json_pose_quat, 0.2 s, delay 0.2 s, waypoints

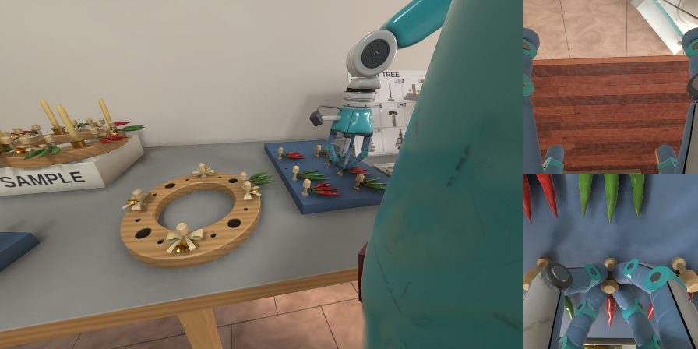R 207 -498 60, -1 0 -100, 5 -100 0, 10, tips 0 -12 123, 11 0 123, 0 11 123, -12 0 123. L 303 346 339, 0 0 -100, 0 -100 0, 126, tips 0 73 123, 73 0 123, 0 -73 123, -73 0 123. Base. Head -53 29. Camera 132 -73 236, 53 -70 -48, -80 -61 0
{"right": {"position": [0.207, -0.498, 0.060], "rotation": [0.002, -1.000, -0.027, 0.003], "gripper": 0.010, "thumb": [0.000, -0.012, 0.123], "index": [0.011, 0.000, 0.123], "middle": [0.000, 0.011, 0.123], "ring": [-0.012, 0.000, 0.123]}, "left": {"position": [0.303, 0.346, 0.339], "rotation": [0.000, 1.000, 0.000, -0.001], "gripper": 0.126, "thumb": [0.000, 0.073, 0.123], "index": [0.073, 0.000, 0.123], "middle": [0.000, -0.073, 0.123], "ring": [-0.073, 0.000, 0.123]}, "base": [0.000, 0.000, 0.000], "head": [-0.921, 0.499]}

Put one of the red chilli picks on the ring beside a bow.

{"right": {"position": [0.231, -0.479, 0.122], "rotation": [0.001, -0.996, -0.084, 0.002], "gripper": 0.000, "thumb": [0.000, 0.000, 0.116], "index": [-0.007, 0.000, 0.112], "middle": [0.000, -0.008, 0.112], "ring": [0.006, 0.000, 0.112]}, "left": {"position": [0.303, 0.347, 0.339]}, "head": [-0.914, 0.499]}
